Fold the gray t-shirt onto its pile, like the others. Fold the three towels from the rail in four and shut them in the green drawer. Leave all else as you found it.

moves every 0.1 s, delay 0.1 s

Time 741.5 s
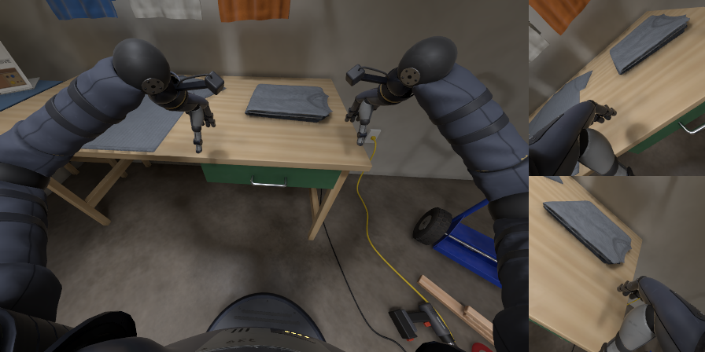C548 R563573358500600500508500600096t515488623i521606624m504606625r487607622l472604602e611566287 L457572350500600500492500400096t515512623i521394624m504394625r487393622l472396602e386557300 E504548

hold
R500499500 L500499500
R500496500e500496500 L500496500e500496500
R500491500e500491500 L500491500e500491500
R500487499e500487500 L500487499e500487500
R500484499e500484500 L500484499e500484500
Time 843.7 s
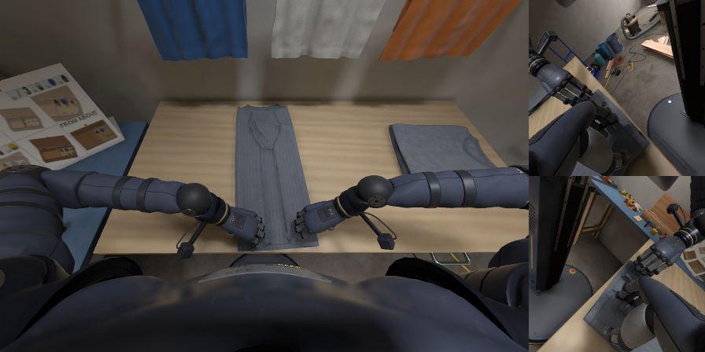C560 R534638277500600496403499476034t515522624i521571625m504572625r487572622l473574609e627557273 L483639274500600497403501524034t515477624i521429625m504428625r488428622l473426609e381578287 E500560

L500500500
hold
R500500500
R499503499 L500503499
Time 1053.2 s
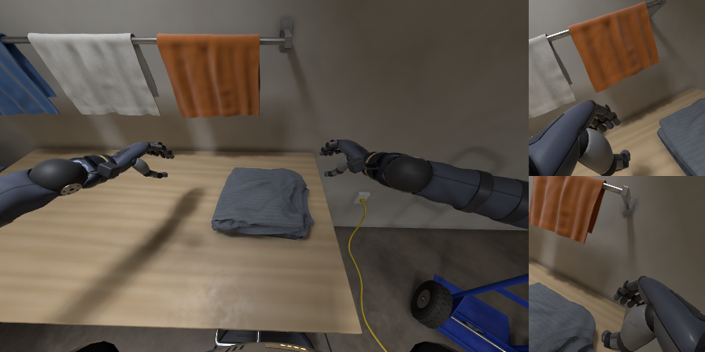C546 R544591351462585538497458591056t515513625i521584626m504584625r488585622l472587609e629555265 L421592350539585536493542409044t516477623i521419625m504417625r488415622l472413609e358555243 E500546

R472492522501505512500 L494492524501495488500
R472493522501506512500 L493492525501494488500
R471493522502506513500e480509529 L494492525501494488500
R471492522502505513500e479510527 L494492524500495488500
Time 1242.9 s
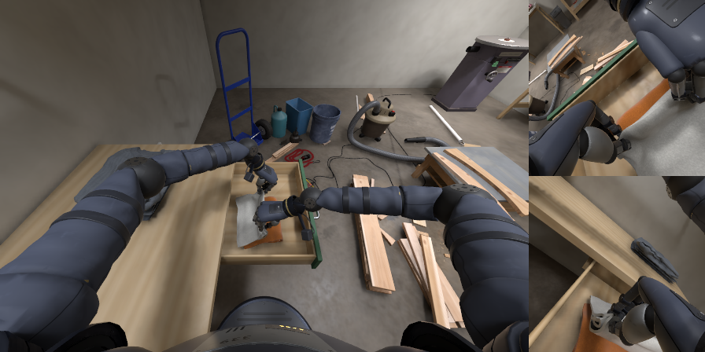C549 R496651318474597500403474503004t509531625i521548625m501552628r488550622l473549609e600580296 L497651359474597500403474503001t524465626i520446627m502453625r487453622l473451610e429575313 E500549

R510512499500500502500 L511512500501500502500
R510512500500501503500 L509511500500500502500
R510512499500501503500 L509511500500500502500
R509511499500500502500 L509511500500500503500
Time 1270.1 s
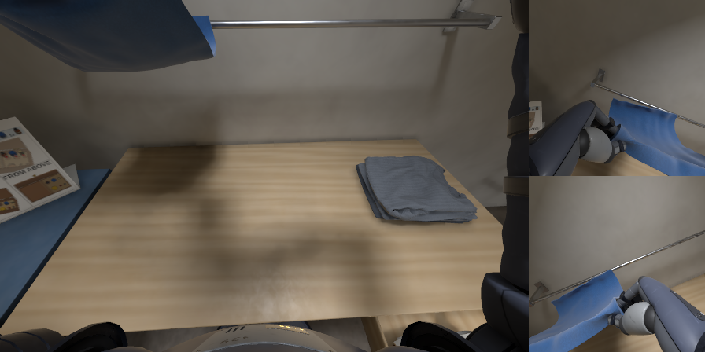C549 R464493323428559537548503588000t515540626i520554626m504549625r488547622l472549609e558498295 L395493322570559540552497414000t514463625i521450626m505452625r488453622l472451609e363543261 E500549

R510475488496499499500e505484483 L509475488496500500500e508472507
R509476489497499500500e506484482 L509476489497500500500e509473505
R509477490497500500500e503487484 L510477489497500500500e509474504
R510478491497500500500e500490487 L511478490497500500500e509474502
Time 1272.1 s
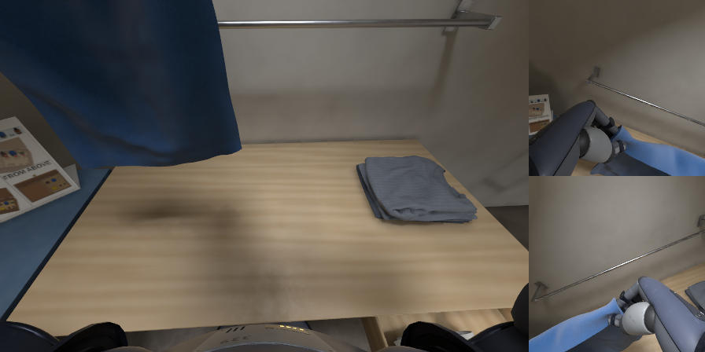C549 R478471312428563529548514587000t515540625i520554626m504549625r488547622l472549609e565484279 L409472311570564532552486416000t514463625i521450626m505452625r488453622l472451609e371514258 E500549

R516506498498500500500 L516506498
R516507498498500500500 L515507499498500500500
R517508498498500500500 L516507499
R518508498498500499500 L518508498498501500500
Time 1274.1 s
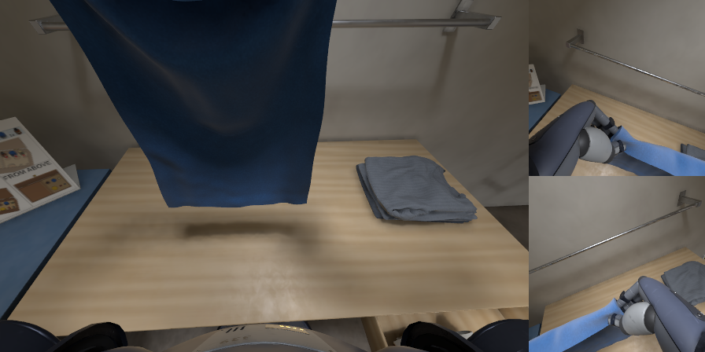C549 R514496307429568518548529583000t515540625i520554626m504549625r488547622l472549609e601502277 L445496306571568521551472419000t514463625i521450625m505452625r488453622l472451609e372516262 E500549

R513517497497500500500 L512517497497500500500
R512517497497500500500 L511517497497500500500
R511518498497500499500 L510517497497500500500
R509518498497500499500 L510518498497500500500
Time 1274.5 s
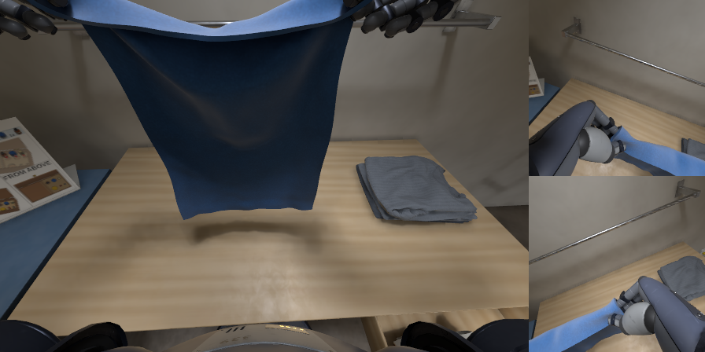C549 R520504306428568515548533581000t515540625i520554626m504549625r488547622l472549609e607507276 L450503305571568518551468420000t514463625i521450625m505452625r488453622l472451609e371517263 E500549

R509519497497500500500 L509520498497500500500
R509521497497500500500 L509521498497500500500
R509522497497500500500 L509522497497500500500
R508524497497500500500 L508524497496500500500
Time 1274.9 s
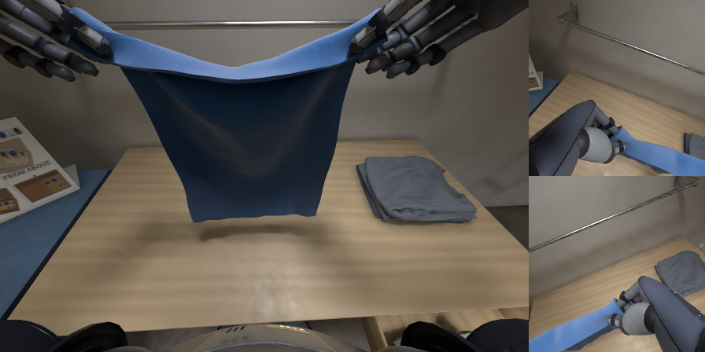C549 R524513305429569512548536580000t515540625i520554626m504549625r488547622l472549609e613513275 L455513304571569515551465422000t514463625i521450625m505452625r488453622l472451609e371519264 E500549

R508525497496500499500 L507525497496500500500
R508526498496500499500e512514492 L507526497497500500500e496506497
R507526498497500500500 L507526497497501500500
R506526497497500500500 L506526497496501500500
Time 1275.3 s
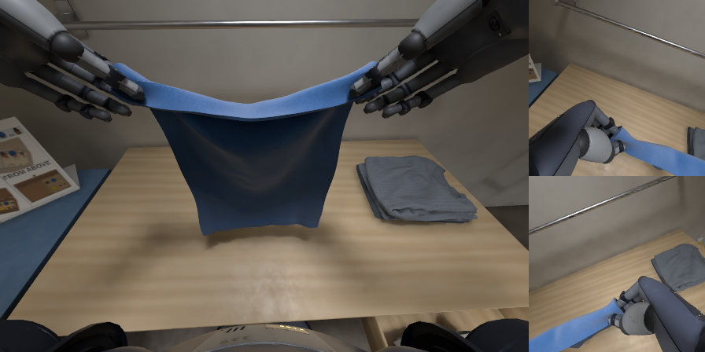C549 R527524304429570509549540578000t515540625i520554626m504549625r488547622l472549609e618519273 L458524302571570512551461424000t514463625i521450625m505452625r488453622l472451609e370521264 E500549

R505526498496500500500 L504526498496500500500
R503525500496500500500 L503525500497500500500
R502522500497499500500 L502522500497500500500
R501513499 L500513500
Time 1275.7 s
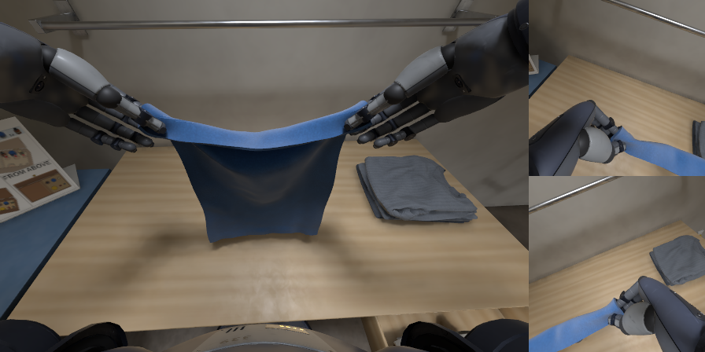C549 R529535303428570505548544576000t515540625i520554626m504549625r488547622l472549609e622525271 L460535301571570508551457426000t514463625i521450625m505452625r488453622l472451609e368525264 E500549

R500504499499500499500
hold
R500499500
hold
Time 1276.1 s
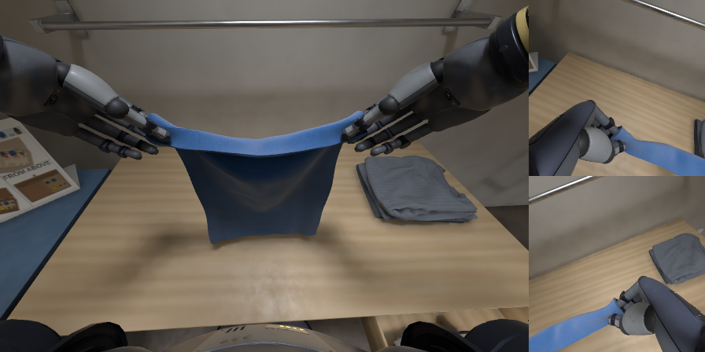C549 R529537303429570504548545575000t515540625i520554626m504549625r488547622l472549609e622527271 L460537301571570507551456426000t514463625i521450625m505452625r488453622l472451609e368526264 E500549

hold
L501499500
R501499500 L501499500
hold
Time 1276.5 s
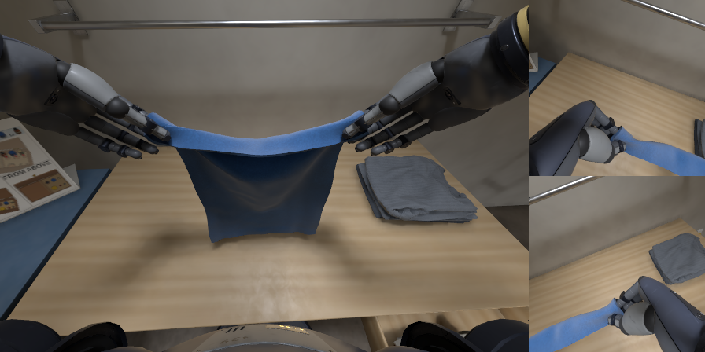C549 R529537303429570504548545575000t515540625i520554626m504549625r488547622l472549609e622527270 L460537301571570507551456426000t514463625i521450625m505452625r488453622l472451609e368526264 E500549

hold
hold
R500509504 L499509503499500500500
R500518508 L499518507498499499500
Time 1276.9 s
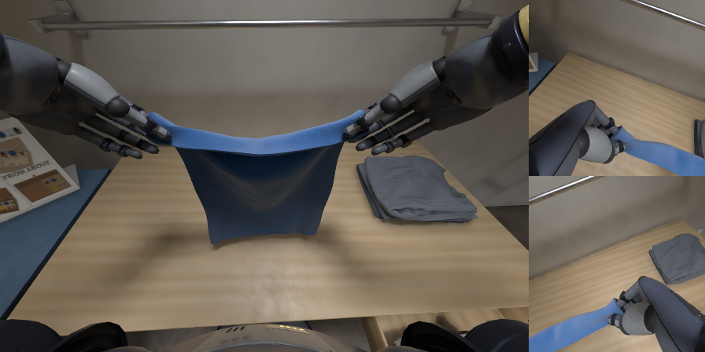C549 R529537303429570504548544575000t515540625i520554626m504549625r488547622l472549609e622527270 L460537302571570507551456426000t514463625i521450625m505452625r488453622l472451609e368526264 E500549

R499521514499500501500 L499521513
R499520518498500500500 L499520518499500500500
R500519521 L499519521499500500500
R500519522499500500500 L499519522498500500500
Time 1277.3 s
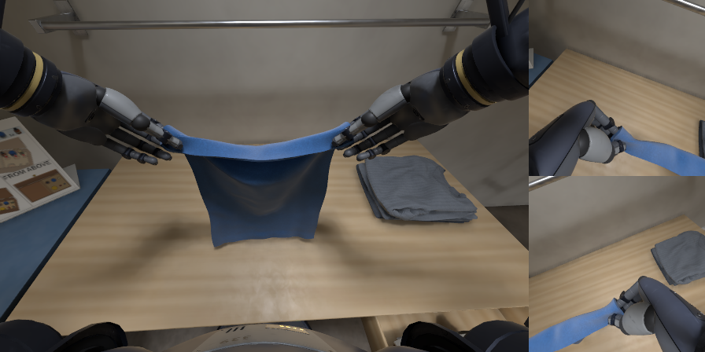C549 R529546309429570503548546575000t515540625i520554626m504549625r488547622l472549609e623531272 L460546308571570505551454427000t514463625i521450625m505452625r488453622l472451609e367530265 E500549

R499518520 L500519520
R499518518499500500500 L500519519
R500518517e498505504 L499518518499499500500
R500518517499500500500e500506503 L499518517
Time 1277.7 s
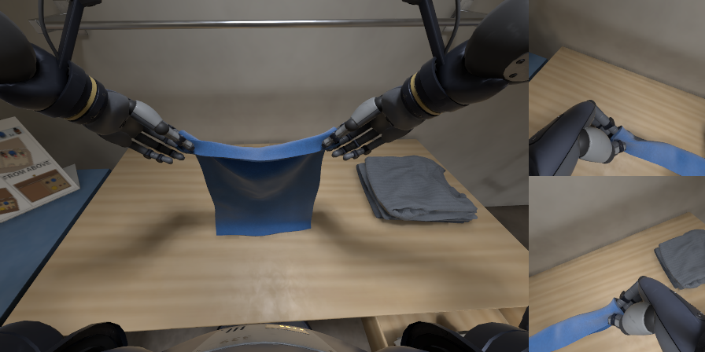C549 R529554318429570501548547574000t515540625i520554626m504549625r488547622l472549609e623535274 L460554317571570504551453428000t514463625i521450625m505452625r488453622l472451609e367534268 E500549

R500518517e500508504 L499518516499500500500
R500518517499501500500e498508506 L500518516
R500517517e497506506 L500517517
R500517517499500500500 L499517517499499500500
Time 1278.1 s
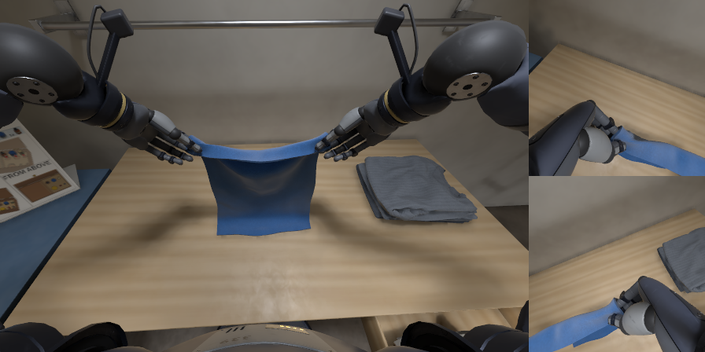C549 R529562326429570500548548573000t515540625i520554626m504549625r488547622l472549609e622539276 L460562324571570503551451429000t514463625i521450625m505452625r488453622l472451609e368537270 E500549

R499517517 L499517516
R499517516499500500500 L500517516499500500500
R500516516 L499516516
R500516516 L499516517
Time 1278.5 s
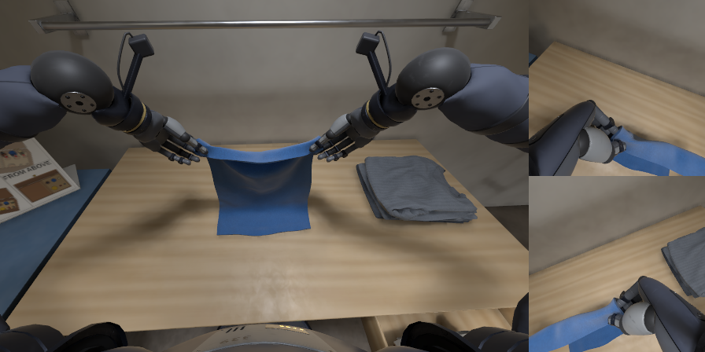C549 R528570333429570499548550572000t515540625i520554626m504549625r488547622l472549609e621542279 L459570331571570502551450430000t514463625i521450625m505452625r488453622l472451609e369539274 E500549

R500516516499501500500 L500516516499500500500
R500516516 L500516516
R500515516499500500500 L499516515
R499514515 L499515515499499500500
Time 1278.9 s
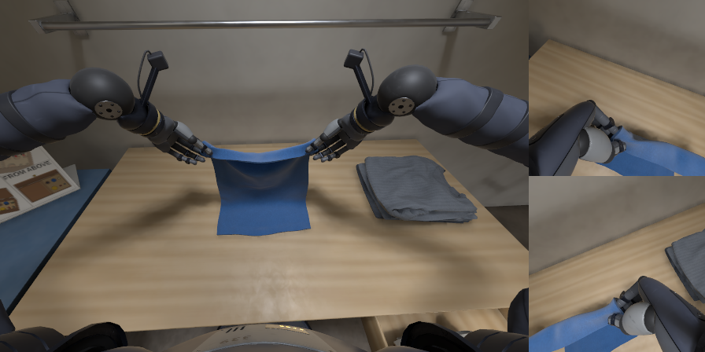C549 R528577340429570498548551572000t515540625i520554626m504549625r488547622l472549609e619545282 L459577339571570501551449430000t514463625i521450625m505452625r488453622l472451609e370542277 E500549

R499515515499500500500 L499514515
R500515515 L500514515
R500514515 L500514515499500500500
R500513514e496502505 L500514514
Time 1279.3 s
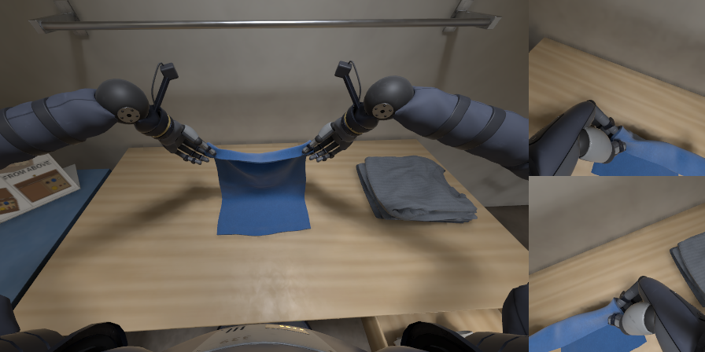C549 R528584347429570497548552571000t515540625i520554626m504549625r488547622l472549609e617548285 L459584345571570500551448431000t514463625i521450625m505452625r488453622l472451609e372544280 E500549

R500513514499500500500 L499513514e504501506
R500513514 L499513514500500500500
R499513513 L500512513499500500500
R500513513499501500500 L500512513
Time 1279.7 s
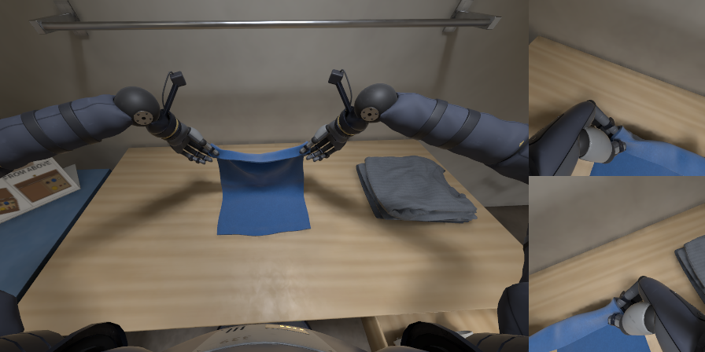C549 R528589353429570496548552571000t515541625i520554626m504549625r488547622l472549609e615549288 L459590352571570499551447432000t514463625i521450625m505452625r488453622l472451609e374546283 E500549

R500511514 L500512513
R499511513 L499512513
R499511512 L499511512499500500500
R500511512499500500500 L499510512
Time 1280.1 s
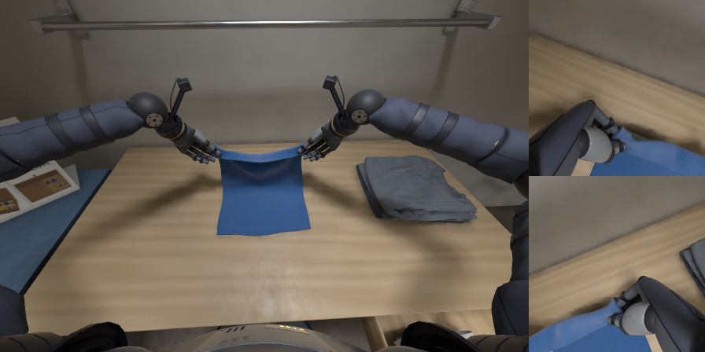C549 R528595359429570496548553570000t515541625i520554626m504549625r488547622l472549609e612552291 L459595357571570498551447432000t514463625i521450625m505452625r488453622l472451609e377548286 E500549

R500510512 L500510512
R500509511 L500511511
R500509511 L500510510499499500500
R500510510499500499500 L499509510
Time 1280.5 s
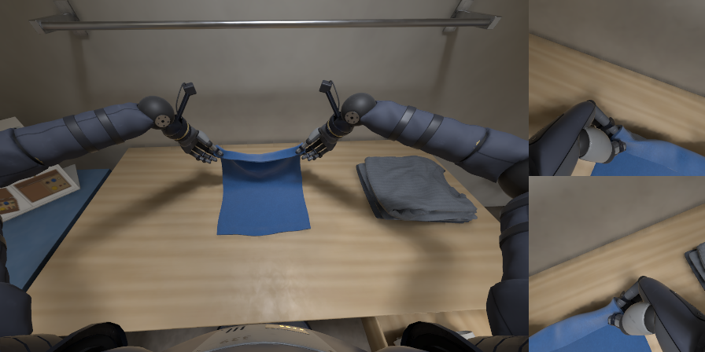C549 R528599364429570495548554569000t515541625i520554626m504549625r488547622l472549609e610554293 L459600362571570497551446433000t514463625i521450625m505452625r488453622l472451609e379550289 E500549

R500509510 L500509510
R500508509 L500508510
R499505506 L499504506
L500501501
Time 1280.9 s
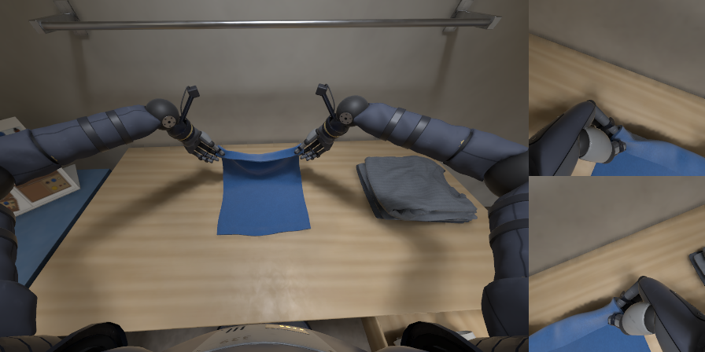C549 R528603368429570494548554569000t515541625i520554626m504549625r488547622l472549609e607556296 L459603367571570497551445434000t514463625i521450625m505452625r488453622l472451609e381552292 E500549

hold
hold
hold
hold
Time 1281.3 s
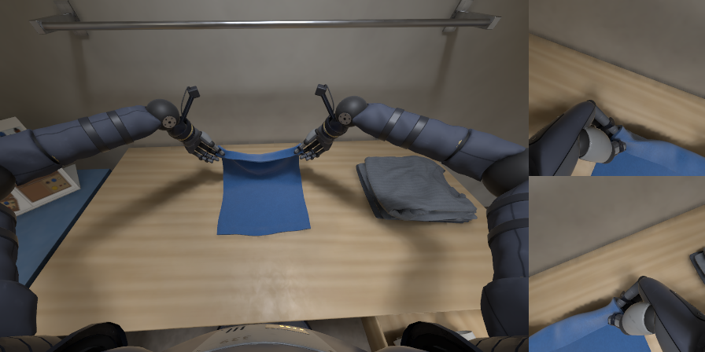C549 R528603369429570495548554569000t515541625i520554626m504549625r488547622l472549609e607556296 L459603367571570498551446433000t514463625i521450625m505452625r488453622l472451609e382552292 E500549

hold
hold
hold
hold
hold
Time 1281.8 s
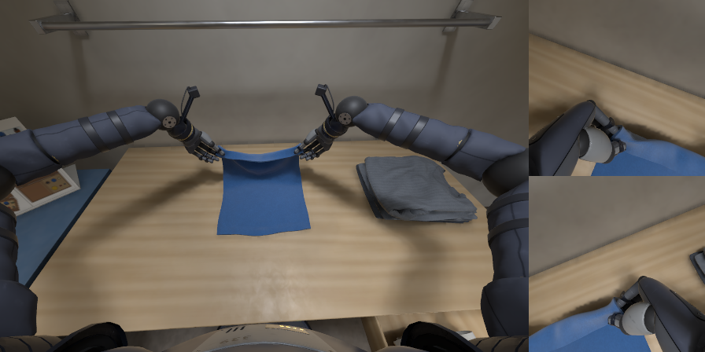C549 R528603369429570495548554569000t515541625i520554626m504549625r488547622l472549609e607556296 L459603367571570498551446433000t514463625i521450625m505452625r488453622l472451609e382552292 E500549

hold
R501502495499500500500 L500502495499500500500
R502504490498500500500 L500504491498500500500
R502505488498499500500 L501505488497500500500
R502505488498499500500 L501505487497500500500e496499496
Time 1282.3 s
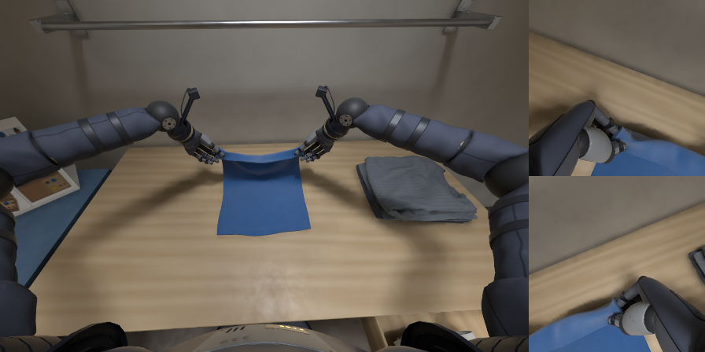C549 R528604366429570494549555568000t515541625i520554626m504549625r488547622l472549609e608556295 L459604365571570497551445434000t514463625i521450625m505452625r488453622l472451609e381552291 E500549

R502506487497500500500 L501506486498500500500e495499496
R503507487497500500500 L502507485498500500500e495500496
R503508485497499500500 L501508485497500500500e496501496
R503508485497499500500 L501507485496500500500
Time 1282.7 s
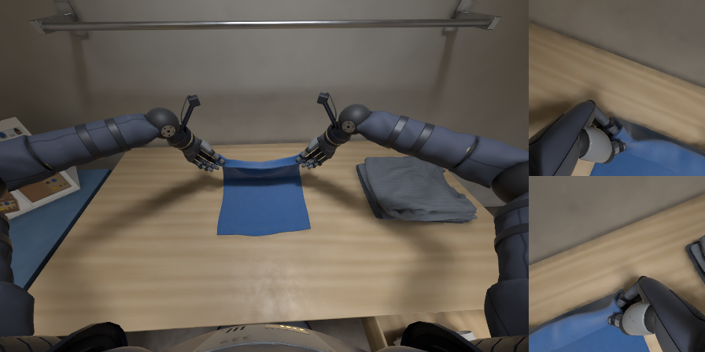C549 R529607361429570491548558566000t515541625i520554626m504549625r488547622l472549609e610557293 L459607359571570494551442436000t514463625i521450625m505452625r488453622l472451609e379552290 E500549

R503509484497500500500 L501508483496500500500
R503509484496500500500e506499494 L501509483497500500500
R502510484496499500500 L501510483497500500500
R502510484497499500500 L501510482496499500500
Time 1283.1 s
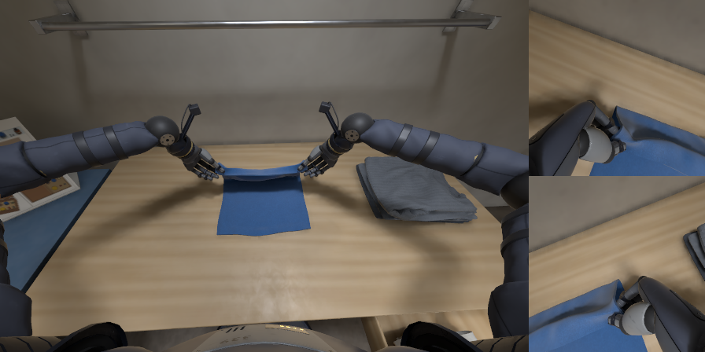C549 R530611354429569487548561563000t515541625i520554626m504549625r488547622l472549609e613558290 L460611351571570491552439440000t514463625i521451625m505452625r488453622l472451609e377553288 E500549

R502511482496499500500 L501510482496499500500
R502510482496499500500 L502511482496500500500
R502511483496500500500 L502512482496500500500
R502512483496500500500 L501512482496500500500
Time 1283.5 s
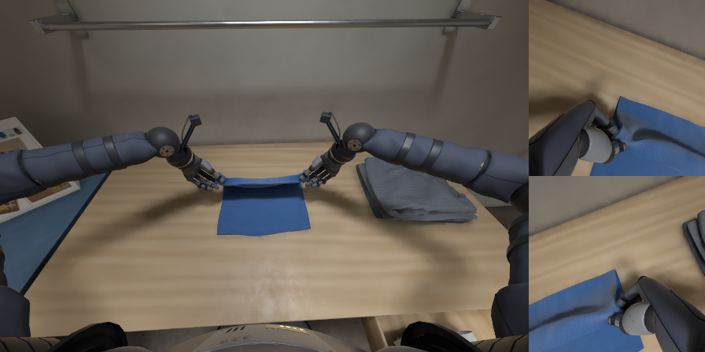C549 R531615346429569482547564561000t515541625i520554626m504549625r488547622l472549609e615559287 L460615344571569488552436444000t514463625i521451625m505452625r488453622l472451609e376555286 E500549

R502512483496499499500 L500512482496500500500
R502512483496499499500 L501512482496500500500
R502513484496500500500 L501512482496500499500
R502513484496500500500 L501512483496500499500e497501496
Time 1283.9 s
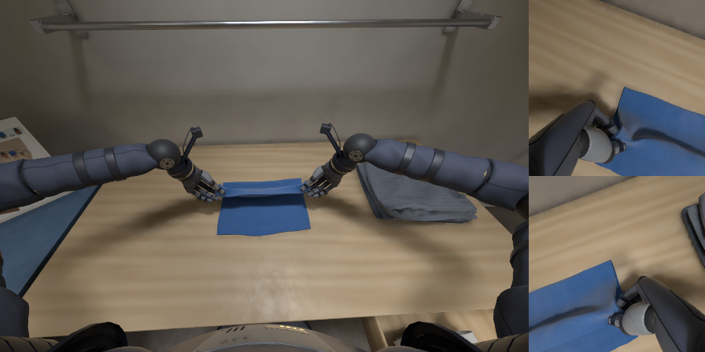C549 R532621339430568478547567557000t515541625i520554626m504549625r488547622l472549609e617561285 L461621336571568484552433447000t514463625i521451625m505452625r488453622l472451609e375557284 E500549

R502513484496499500500 L501513483496500500500
R501513485496499500500 L501513484496500500500
R501513485496500500500 L500513484496499500500
R501512486496500499500 L500512485496499500500
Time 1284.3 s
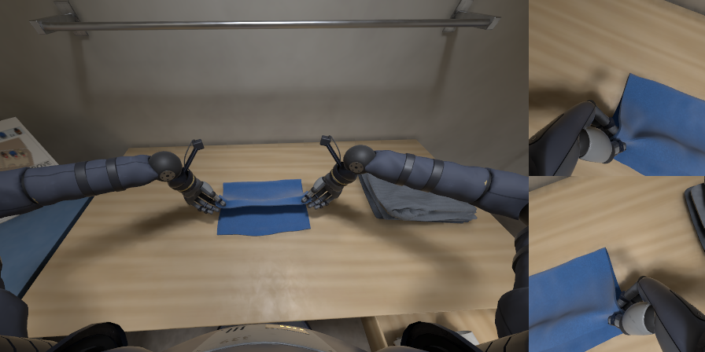C549 R532627332430566473547571553000t515541625i520554626m504549625r488547622l472549609e618563283 L461626328572566480552429452000t514463625i521451625m505452625r488453622l472451609e374559282 E500549

R501512487497499499500 L501512486497500500500
R501512487497499500500 L501512487497500500500
R501512488497500500500e502500498 L500511488497500500500
R501511489497500500500 L500511488497500500500
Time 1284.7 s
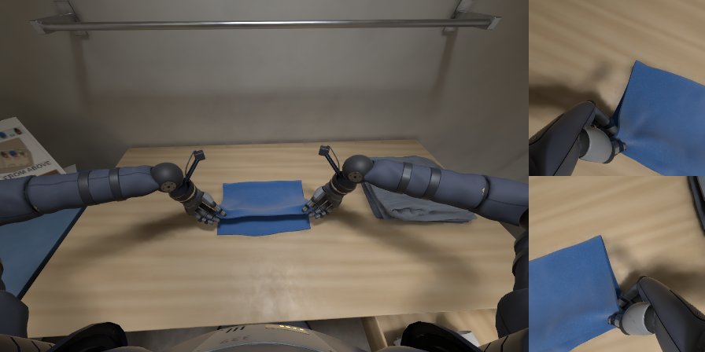C549 R533632326431565470547573550000t515541625i520554626m504549625r488547622l472549609e619565281 L461632322572565477552427456000t514463625i521451625m505452625r488453622l472451609e373561281 E500549

R501510490497500500500 L500511489497500500500
R501510490497500500500 L500510489497500500500
R501509491497500500500 L500509490497500500500
R501508492 L500508492
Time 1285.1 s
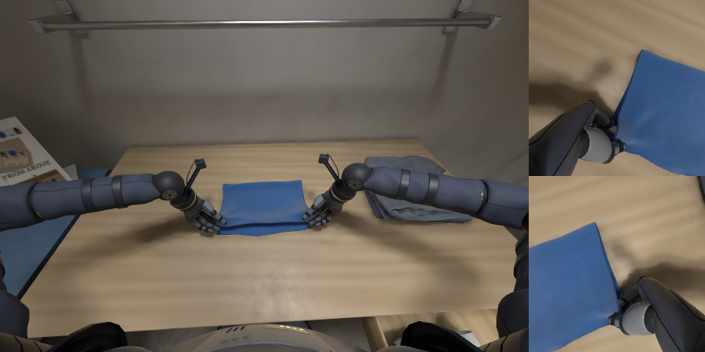C549 R533636321430564467547575547000t515541625i520554626m504549625r488547622l472549609e619565281 L462636317572564474552425459000t514463625i521451625m505452625r488453622l472451609e373563281 E500549

R500505495499500499500 L500505495499500500500
hold
hold
hold
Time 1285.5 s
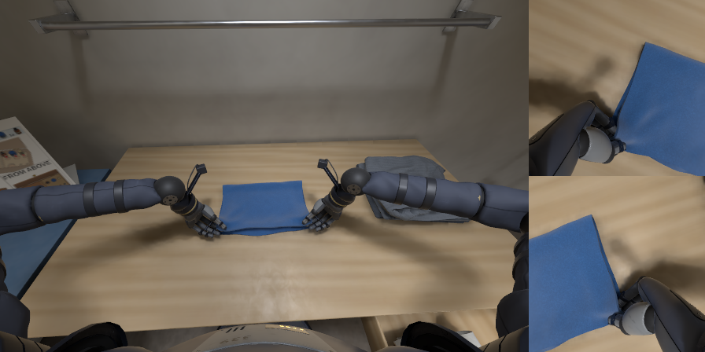C549 R533639319431564466547576545000t515541625i520554626m504549625r488547622l472549609e619566281 L462638314572564473552424461000t514463625i521451625m505452625r488453622l472451609e373564280 E500549

hold
Rt504531485i499482492m501494496r500502500l500502500 Lt505469485i498516492m500506496r500498500l500498500
Rt502514494i500494497m500503499r499510501l499508501 Lt503485494i500501499m500496499r499490501l501494500
Rt500495498i499507499m500513501r500514501l499514500 Lt501503498i500490500m500489500r500486501l499485501
Rt498488499i497510499m500514500r500515500l500516500 Lt501509500i499486500m500485501r500486500l500487500
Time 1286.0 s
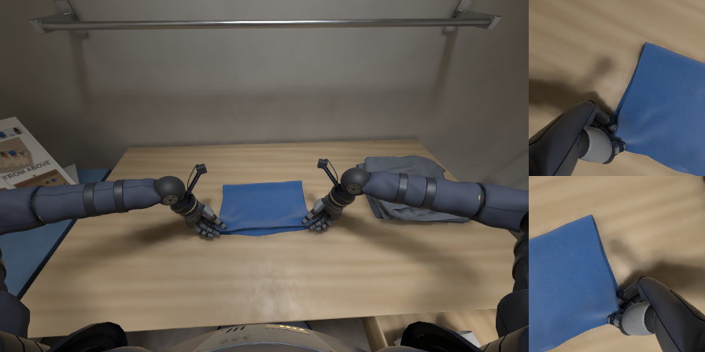C549 R533639319431564465547576545000t516541625i524555626m504551625r487552622l472553610e619566281 L462638314572564473552424461000t514462625i522448626m504449625r487448622l472448609e373564280 E500549

Rt500486499i498511499m501514500l501510500 Lt501511500i499486499m500486500r501491499
Rt500489500i499507500m500507500r500505499l501506500 Li499491500m500492500r500494499l501494499
Rt500497500i500502500m500502500 Lt500503500i500498500m500498500
Rr500501500
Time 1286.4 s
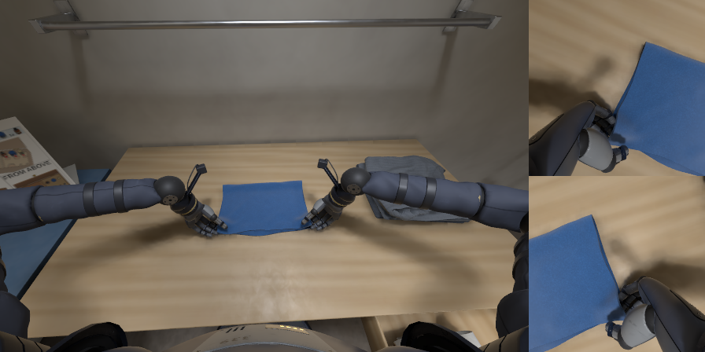C549 R533639319431564465547576545023t515528624i521566625m504565625r487564622l472566610e619566281 L462638314572564473552424461022t515472624i521434625m504435625r488436622l472435609e373564280 E500549

L501500500t500499500
Ri500499500 Li500501500
hold
R499500500
hold
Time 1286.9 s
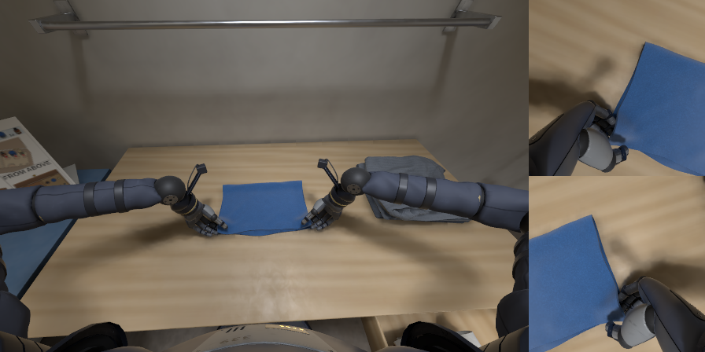C549 R533639319431564466547576545021t515529624i521564625m504565625r487565622l473567609e619566281 L462638314572564473552424461020t515471624i521436625m504436625r487435622l473433609e373564280 E500549

L501500500
hold
hold
R499500500
L501500500
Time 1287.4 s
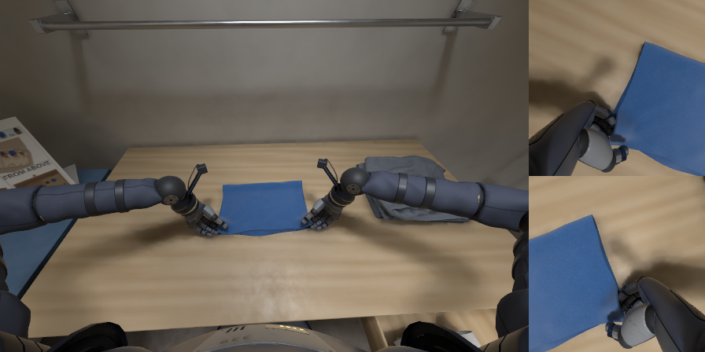C549 R533639319431564466547576545020t515529624i521564625m504565625r487565622l473567609e619566281 L462638314572564473552424461020t515471624i521436625m504436626r487435622l473433609e373564281 E500549

Lm500500499
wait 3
R499500500 Lm500500501
R500500499 L499500500
R505499499 L495500499
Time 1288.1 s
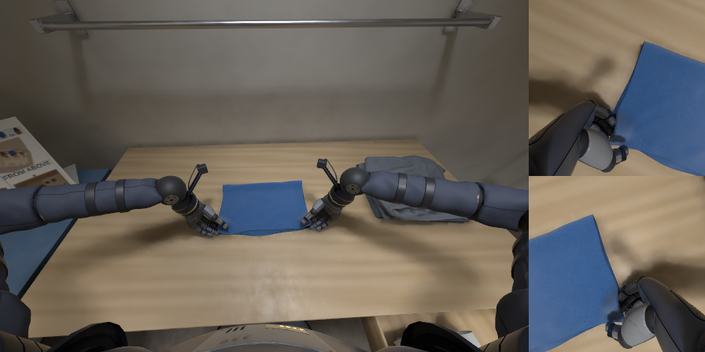C549 R532639319431564465547576545020t515529624i521564625m504565625r487565622l473567609e619567281 L462638314572564473552424461020t515471624i521436625m504436625r487435622l473433609e373564281 E500549

R509499499 L491499498e495494494
R512499499 L488498498
R513498498 L487498498
R513497498 L487498498
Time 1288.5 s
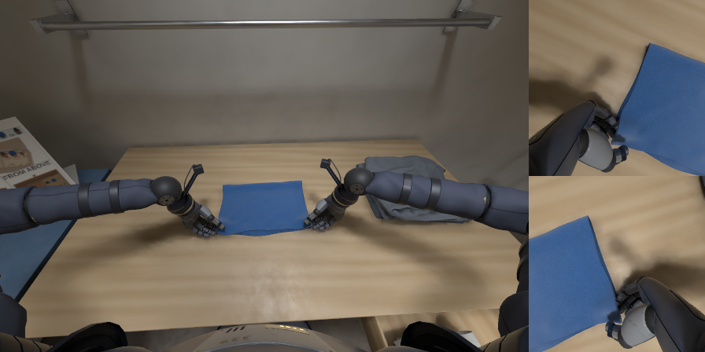C549 R536638318431564465547576545020t515529624i521564625m504565625r487565622l473567609e621566279 L459638314572564473552424460020t515471624i521436625m504436625r487435622l473433609e371562278 E500549

R513496499 L487497498
R513495500 L487495499
R512493500 L487493499
R512491500 L488491499
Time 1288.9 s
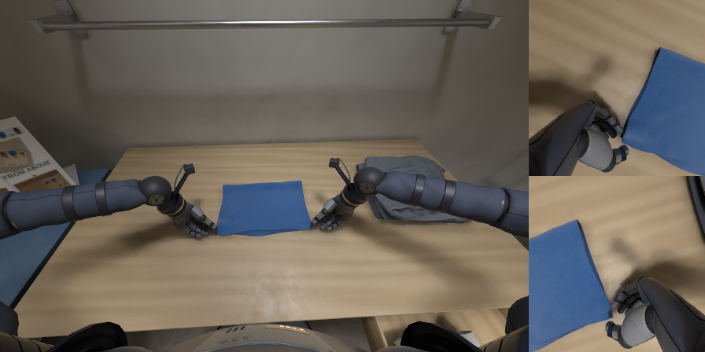C549 R541637318431563466547576545020t515529624i521564625m504565625r487565622l473567609e624564274 L453637313572564473552424460020t515471624i521436625m504436625r487435622l473433609e368561273 E500549

R511489500 L489489500
R509488500 L491488500
R508488500 L492487499
R507489500 L494488499
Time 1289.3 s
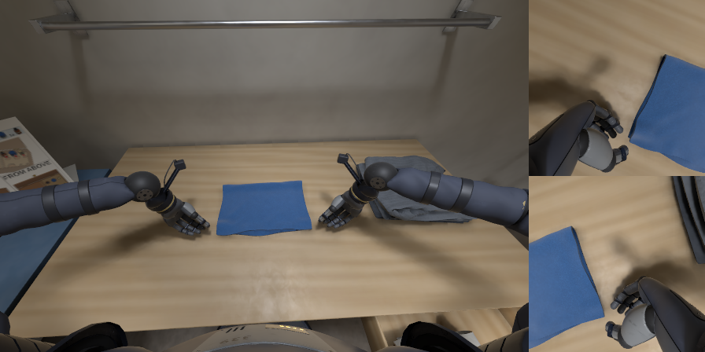C549 R546632318431564466547576545020t515529624i521564625m504565625r487565622l473567609e626562271 L448632313572564473552424460020t515471624i521436625m504436625r487435622l473433609e365559269 E500549

R505490500 L495490500
R502494500 L498494500
hold
hold
